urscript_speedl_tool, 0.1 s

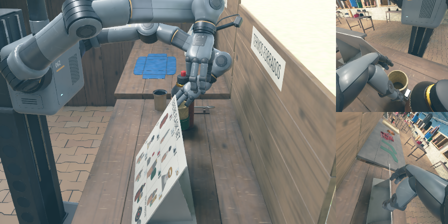R 99 364 888, 5 100 2, -39 3 -92, 64, tips 16 7 123, 27 87 125, 6 87 125, -13 41 66. L 53 573 1207, -34 86 39, 67 -7 74, 83, tips 17 3 124, 28 -96 125, 6 -97 125, -13 -40 66. Base. Camera 750, 0 46 89, 100 1 0

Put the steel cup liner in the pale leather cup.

speedl(in_tool([0.015, 0.040, -0.035, 0.00, 0.00, 0.00]), a=5) # right
rq_move(86) # right
set_thumb([0.000, 0.000, 0.000]) # right
set_index([0.000, 0.000, 0.000]) # right
set_middle([0.000, 0.000, 0.000]) # right
set_ring([0.000, 0.000, 0.000]) # right
speedl(in_tool([0.149, -0.049, -0.040, 0.00, 0.00, 0.00]), a=5) # left
rq_move(34) # left
set_thumb([0.000, 0.000, 0.000]) # left
set_index([0.000, 0.000, 0.000]) # left
set_middle([0.000, 0.000, 0.000]) # left
set_ring([0.000, 0.000, 0.000]) # left
set_base([-0.001, 0.000, -0.01])
